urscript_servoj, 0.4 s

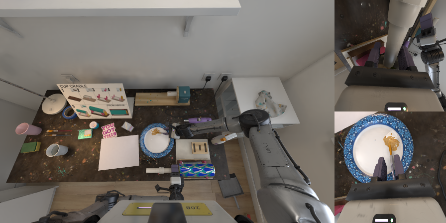R joints 60 25 -122 94 3 -7 -127, 369 7 80, 8 74 -67, 99 -11 0, 21. L joints -7 12 -88 104 -56 -90 -2, 131 -44 94, 76 0 -65, 65 1 76, 46. Torso joints 581. Base. Head 0 69. Camera 216 0 864, 36 0 -93, 0 -100 0
servoj([1.0481, 0.4344, -2.1353, 1.6428, 0.0517, -0.1285, -2.2222]) # right
rq_move(197) # right
servoj([-0.1249, 0.2085, -1.5443, 1.8126, -0.9779, -1.5725, -0.0322]) # left
rq_move(131) # left
set_torso([0.581])
set_base([0.000, 0.000, 0.0000])
set_head([0.0002, 1.1991])

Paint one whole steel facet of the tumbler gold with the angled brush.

servoj([1.0121, 0.3900, -2.1219, 1.5765, 0.0448, -0.1174, -2.2199]) # right
servoj([-0.1622, 0.2097, -1.5892, 1.8728, -1.0280, -1.6387, -0.0602]) # left
set_base([0.000, 0.000, -0.0001])
